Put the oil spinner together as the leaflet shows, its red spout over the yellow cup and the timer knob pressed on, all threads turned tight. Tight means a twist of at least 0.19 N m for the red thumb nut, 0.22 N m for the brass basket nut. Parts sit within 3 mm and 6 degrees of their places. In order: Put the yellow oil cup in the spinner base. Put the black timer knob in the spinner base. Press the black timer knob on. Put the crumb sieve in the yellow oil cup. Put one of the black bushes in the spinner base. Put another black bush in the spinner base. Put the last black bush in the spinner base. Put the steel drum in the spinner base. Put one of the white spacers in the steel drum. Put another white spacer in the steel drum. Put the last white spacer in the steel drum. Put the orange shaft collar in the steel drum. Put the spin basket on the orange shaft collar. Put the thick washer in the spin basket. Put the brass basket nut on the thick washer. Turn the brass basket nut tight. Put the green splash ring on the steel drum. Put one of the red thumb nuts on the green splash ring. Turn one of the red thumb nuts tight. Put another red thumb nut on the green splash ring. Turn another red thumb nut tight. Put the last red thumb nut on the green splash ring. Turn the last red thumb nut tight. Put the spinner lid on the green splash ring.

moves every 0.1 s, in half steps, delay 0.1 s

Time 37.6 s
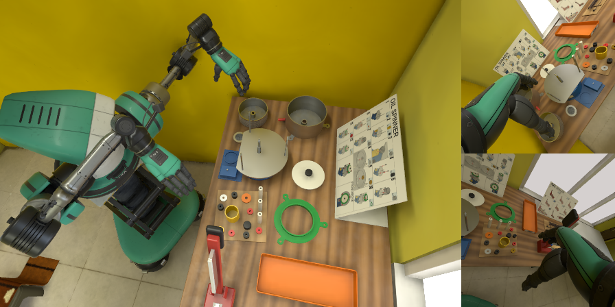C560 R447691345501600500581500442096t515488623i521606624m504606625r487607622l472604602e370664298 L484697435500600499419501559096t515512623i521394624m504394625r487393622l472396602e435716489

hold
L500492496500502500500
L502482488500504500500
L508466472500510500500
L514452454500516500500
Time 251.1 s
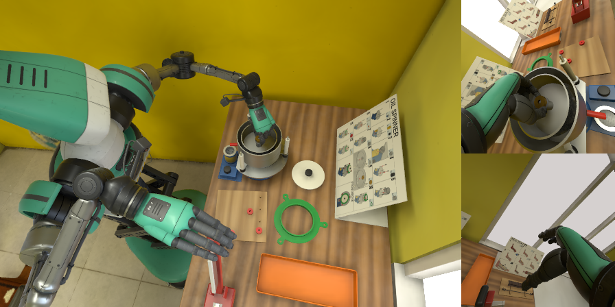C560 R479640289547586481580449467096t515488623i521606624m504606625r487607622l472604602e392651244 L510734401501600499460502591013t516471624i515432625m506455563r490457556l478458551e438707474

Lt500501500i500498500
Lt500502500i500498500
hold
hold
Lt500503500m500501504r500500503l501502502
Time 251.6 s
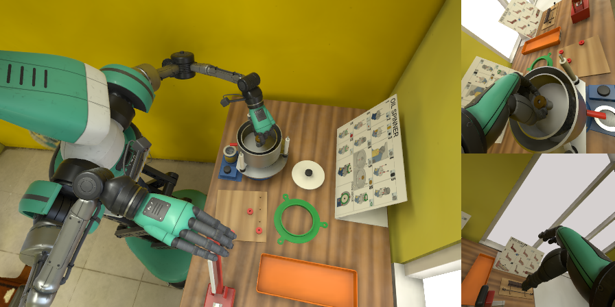C560 R479640289547586481580449467096t515488623i521606624m504606625r487607622l472604602e392651244 L510734401501600499460501592016t516474624i514430625m506455563r490457556l478458551e438707474

L509498504m500502507r500501504l500501503
L528496511502500500500t499502500m500502507r500502507l501502506
L530496520t499501500m500500503
L511498528m500500502r500499503l500500503
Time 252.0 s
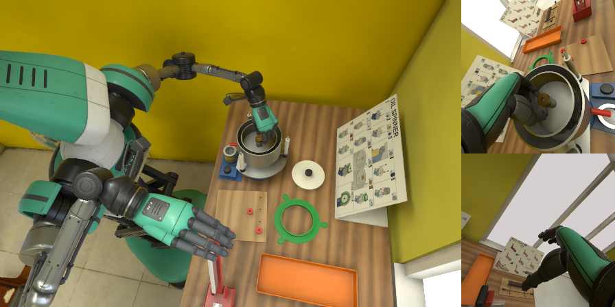C560 R478640289547586481580449467096t515488623i521606624m504606625r487607622l472604602e392651244 L514734403500600499460501592018t515476624i515429625m506458570r490459562l478460556e439707473

L484500521500502500500t500501500m500500502r500500502l500500502
L464500497r500500502
L451500483500500500500m500500502
L442502485i502504500m500500502r500501501l501500501
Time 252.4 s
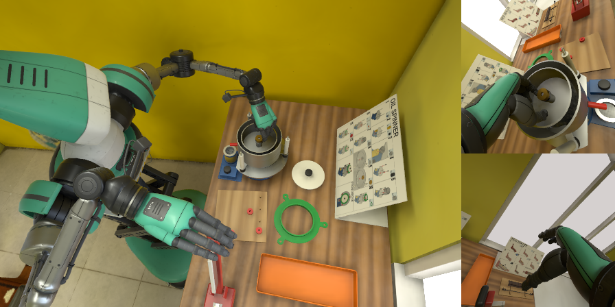C560 R479640289547586481580449467096t515488623i521606624m504606625r487607622l472604602e392651244 L511734404501600499460501592022t515477624i513423626m506458572r490459565l478461559e437705475

L458500479i502509499m500499502
L493500453i502511499
L527500449
L544500482i500501500
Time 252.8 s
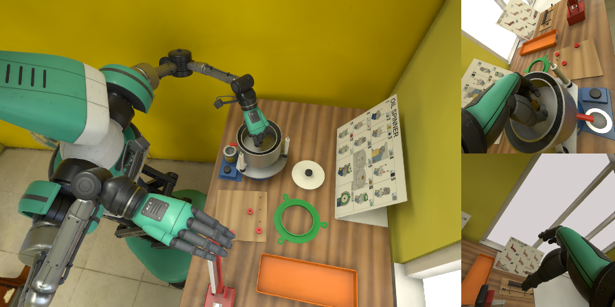C560 R478640289547586481579449467096t515488623i521606624m504606625r487607622l472604602e392651244 L505734397500600499460501592019t515477624i515431625m506457574r490460566l479461559e436706476

L551500511i500498500
L554498514
L540500523t492494499
L506500549t493490499
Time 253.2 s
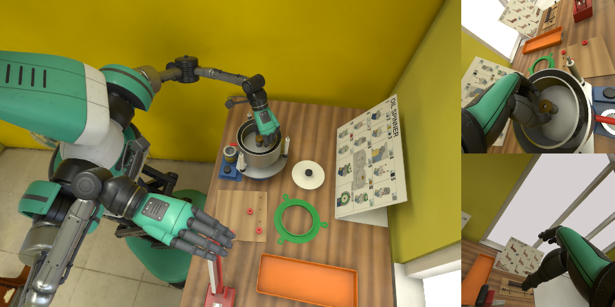C560 R478640289547586481579449467096t515488623i521606624m504606625r487607622l472604602e392651244 L515734399500600500460500592027t518485625i516429625m506457574r490460566l479461559e442709470

L475500549t497493499
L455500515t500499500
L447498489t502501500e474480528
L441500487
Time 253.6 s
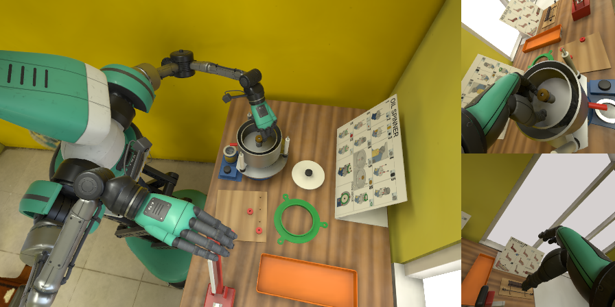C560 R479640289547586481580449467096t515488623i521606624m504606625r487607622l472604602e392651244 L511734404501600499460501592021t513476624i514423626m506457574r490460566l479461559e437706475

L460500479i501509499
L495502453i501511499
L527500449i500505500
L544500482i500500501
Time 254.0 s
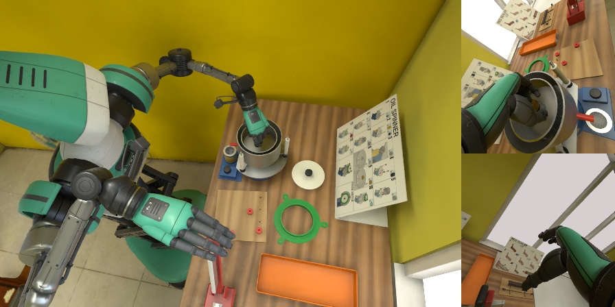C560 R478640289547586481579449467096t515488623i521606624m504606625r487607622l472604602e392651244 L505734398500600499460501592018t515477624i515431625m506457574r490460566l479461559e436705477

L551500511
L554500514i500499500
L542500523t492494500
L506500547t493490499
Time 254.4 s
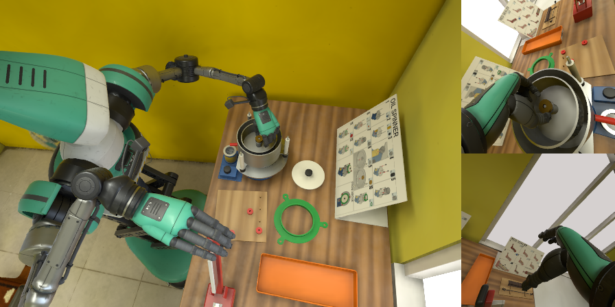C560 R478640289547586481579449467096t515488623i521606624m504606625r487607622l472604602e392651244 L515734399500600500460500592027t517485625i515430626m506457574r490460566l479461559e442708470

L473500549t497493499
L454498517t501499500
L449498491t502501500
L441500487
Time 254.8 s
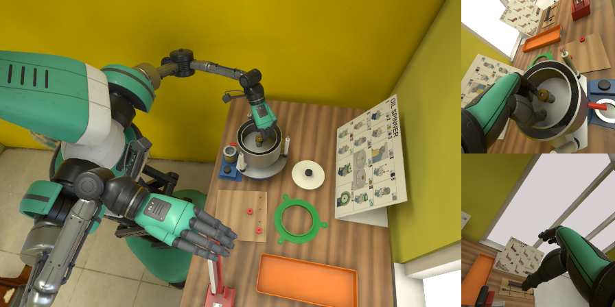C560 R479640289547586481580449467096t515488623i521606624m504606625r487607622l472604602e392651244 L511734404501600499460501592021t514476624i513423626m506457574r490460566l479461559e437705476

L458502479i502509499
L496500451i502511499
L527500449
L544500482i500501500
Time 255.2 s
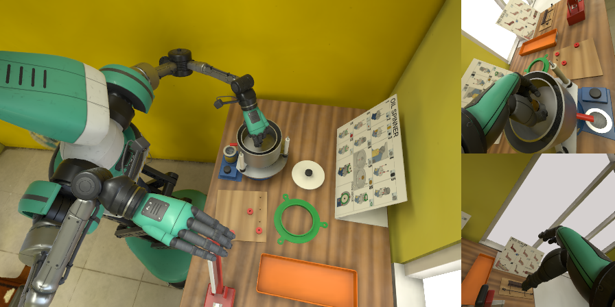C560 R478640289547586480579449467096t515488623i521606624m504606625r487607622l472604602e392651244 L505734397500600499460501592018t515477624i516430625m506457574r490460566l479461559e436705476

L551500511i499498500
L557498512
L542500523t492495499
L506502549t493490499
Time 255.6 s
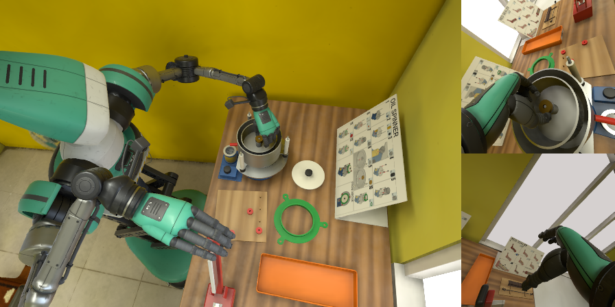C560 R478640289547586481579449467096t515488623i521606624m504606625r487607622l472604602e392651244 L515734399500600500460500592027t517485625i515429625m506457574r490460566l479461559e442708470

L473502551t497493499
L455498515t500499500
L447498489t502501500
L441500487
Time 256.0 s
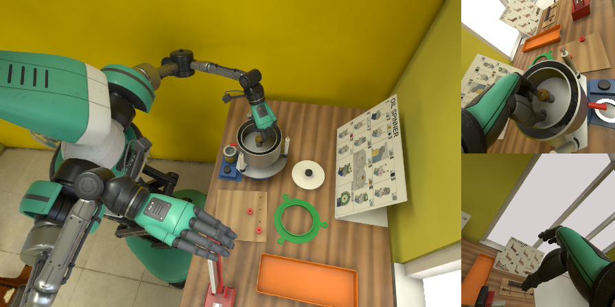C560 R479640289547586481580449467096t515488623i521606624m504606625r487607622l472604602e392651244 L511734404501600499460501592021t513476624i513423626m506457574r490460566l479461559e437705476

L460500479i502509499
L496500451i502511499
L527500449
L544500482i500501500
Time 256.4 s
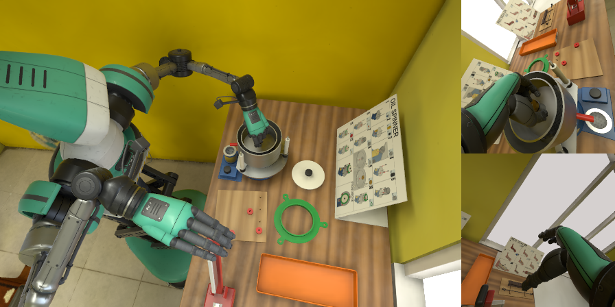C560 R478640289547586481579449467096t515488623i521606624m504606625r487607622l472604602e392651244 L505734397500600499460501592019t515477624i515430625m506457574r490460566l479461559e436706476

L551500511i499499500
L556498514t497499500
L542500523t492495500
L506500549t493490499
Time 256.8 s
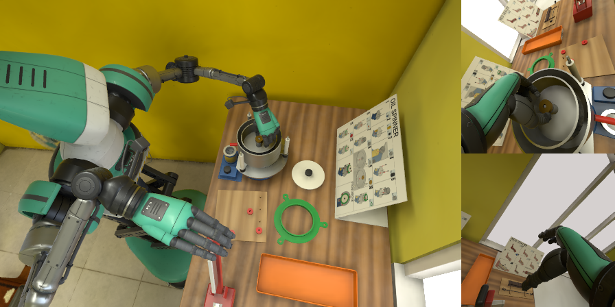C560 R478640289547586481579449467096t515488623i521606624m504606625r487607622l472604602e392651244 L515734399500600500460500592026t517485625i515430625m506457574r490460566l479461559e442709470

L473502549
L454500517t500499500
L447498489t502501500
L441500487i501503500
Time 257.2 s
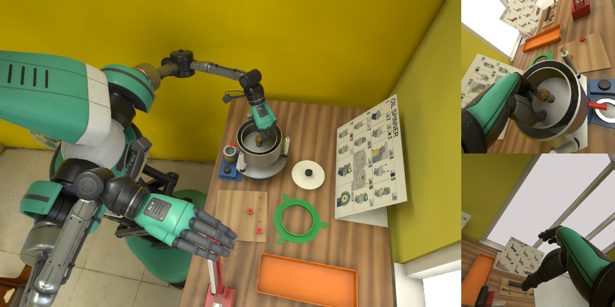C560 R479640289547586481580449467096t515488623i521606624m504606625r487607622l472604602e392651244 L511735405501600499460501592022t513476624i513423626m506457574r490460566l479461559e437706475

L458500479i502509500
L495500453i502511499
L527500449
L546500483i500501500
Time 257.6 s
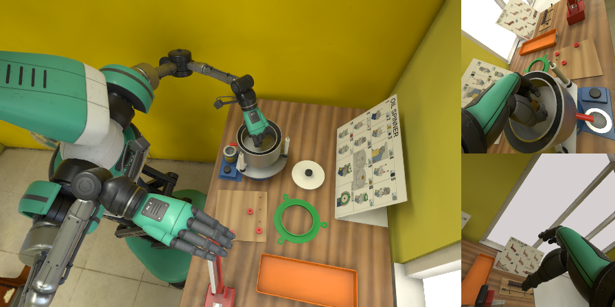C560 R478640289547586481579449467096t515488623i521606624m504606625r487607622l472604602e392651244 L505735397500600499460501592019t515477624i515431625m506457574r490460566l479461559e436706476

L551500511i500498500
L555498512t497499500
L540500521t493494499
L506500549t494490499
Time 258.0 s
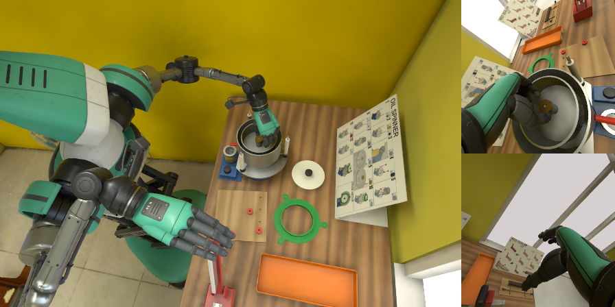C560 R478640289547586481579449467096t515488623i521606624m504606625r487607622l472604602e392651244 L515734399500600500460500592027t517485625i515429625m506457574r490460566l479461559e442709470

L474500551t497492499
L454500517t500499500
L447500489t502501500e475480527
L441500487i501503500
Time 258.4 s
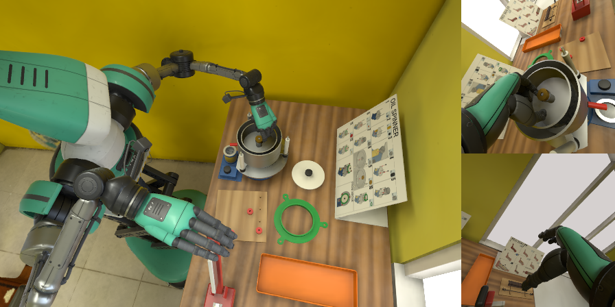C560 R479640289547586481580449467096t515488623i521606624m504606625r487607622l472604602e392651244 L511735404501600499460501592021t513476624i514423625m506457574r490460566l479461559e437706475

L454500486i502509500
L482500473i501511499
L504500468i500505500
L509500480i500501500
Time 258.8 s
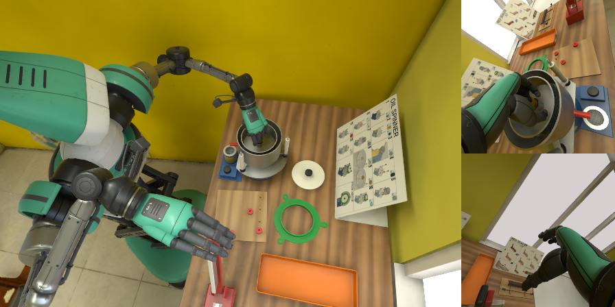C560 R478640289547586481579449467096t515488623i521606624m504606625r487607622l472604602e392651244 L504735400501600499460501592018t515477624i515431625m506457574r490460566l479461559e434704478

Li500499500
Li500499500
hold
hold
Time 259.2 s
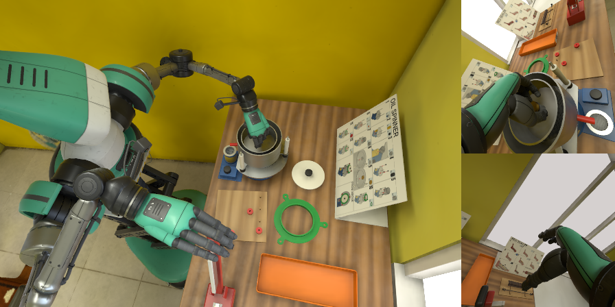C560 R479640289547586481580449467096t515488623i521606624m504606625r487607622l472604602e392651244 L505735398500600500460500592019t515477624i515430625m506457574r490460566l479461559e436705476

hold
L508498485
L517498475498500500500
L532498490
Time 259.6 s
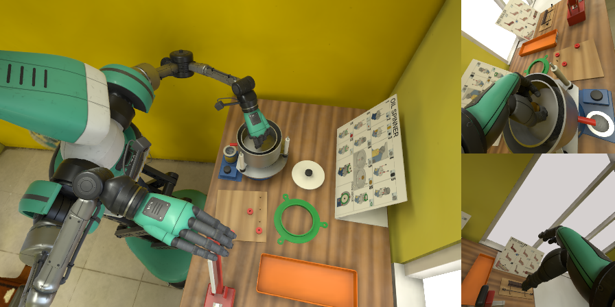C560 R479640289547586481580449467096t515488623i521606624m504606625r487607622l472604602e392651244 L506735397500600499460501592019t515477624i515430625m506457574r490460566l479461559e437706475

L542498515
L551498519
L554500516t493499500
L526502534500500500500t491493500
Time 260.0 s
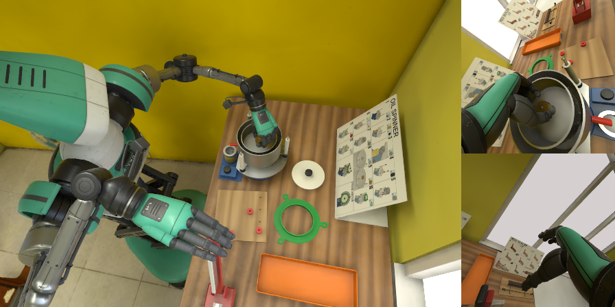C560 R478640289547586481579449467096t515488623i521606624m504606625r487607622l472604602e392651244 L513734398500600499460501592027t521485625i515430625m506457574r490460566l479461559e441708471

L490502553t494491499
L462498536t499497500
L451496500t501500500
L444498486
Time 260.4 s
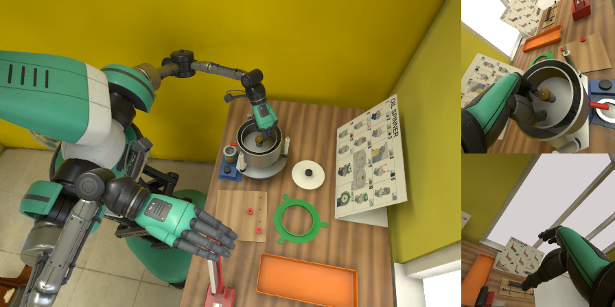C560 R479640289547586481580449467096t515488623i521606624m504606625r487607622l472604602e392651244 L512734405500600499460501591020t513476624i514426626m506457574r490460566l479461559e438706475

L444500486
L473502466i502512499
L514500446i501510499
L539500462i500502500
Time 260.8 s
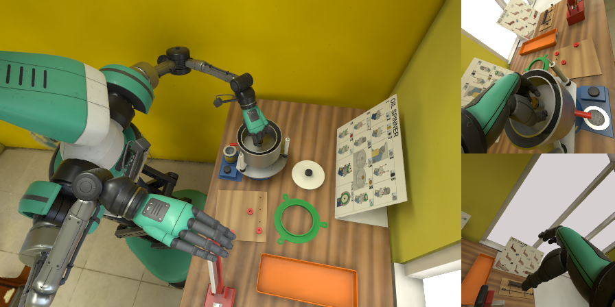C560 R478640289547586481579449467096t515488623i521606624m504606625r487607622l472604602e392651244 L504735399500600499460501592019t514477625i515430625m506457574r490460566l479461559e434704478

L549500500i500499500
L552500515i499498500
L554498516
L529500539i500499500
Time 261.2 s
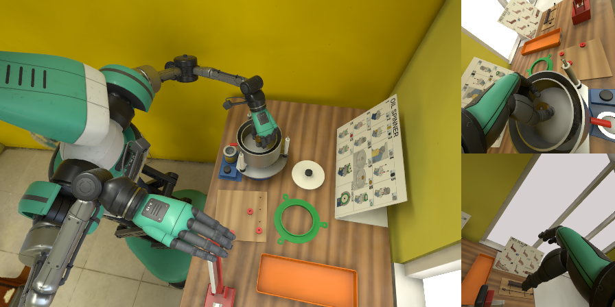C560 R478640288547586481579449467096t515488623i521606624m504606625r487607622l472604602e392651244 L512734397499600499460501592024t530482625i515430625m506457574r490460566l479461559e441708471

L503500563t482492499
L471504540t488491498
L454500501t498498499
L442498483t502501500
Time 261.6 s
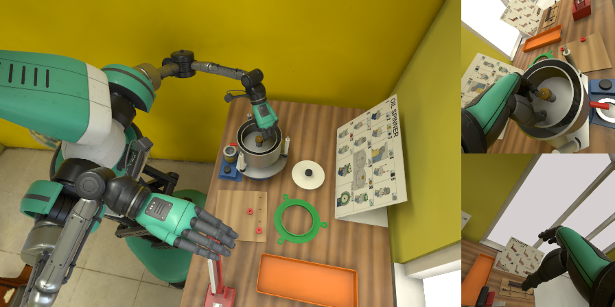C560 R480640289547586481580449467096t515488623i521606624m504606625r487607622l472604602e392651244 L512735405500600498460502591019t512476624i514427626m506457574r490460566l479461559e438706475

L439498487
L464498480i502511499
L499500471i501509499
L530502481i500502500
